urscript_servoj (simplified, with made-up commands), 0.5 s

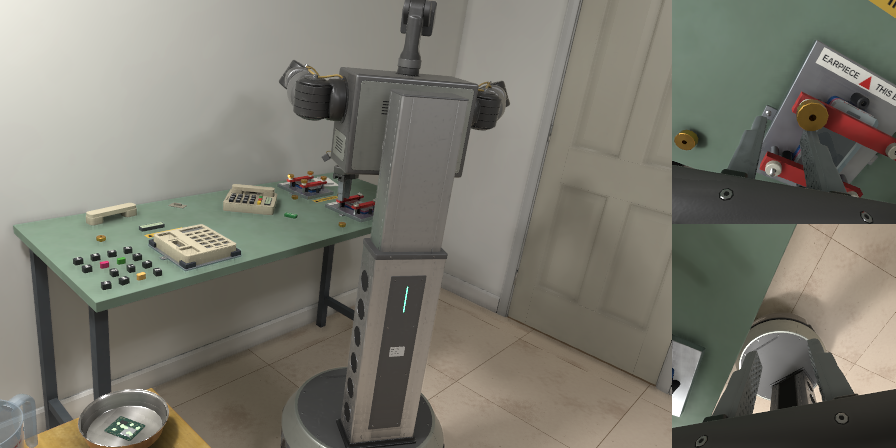R joints 93 39 -118 131 -68 -15 18, 374 -263 95, 0 0 -100, -34 -94 0, 46. L joints 93 0 -120 104 -60 -4 56, 425 27 69, 0 0 -100, 70 -72 0, 34. Torso joints 782. Base. Camera -1465 614 692, 90 -27 -35, -25 -96 10
right: servoj([1.6306, 0.6785, -2.0679, 2.2873, -1.1828, -0.2553, 0.3199])
right: rq_move(148)
left: servoj([1.6249, -0.0073, -2.0939, 1.8085, -1.0449, -0.0702, 0.9823])
left: rq_move(176)
set_torso([0.782])
set_base([0.000, 0.000, 0.0000])

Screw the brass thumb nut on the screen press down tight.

right: servoj([1.6351, 0.6788, -2.0663, 2.2868, -1.1842, -0.2490, 0.3196])
left: servoj([1.6460, 0.0539, -2.1267, 1.8455, -1.0215, -0.0703, 0.9545])
set_torso([0.780])
set_base([0.000, 0.000, 0.0013])
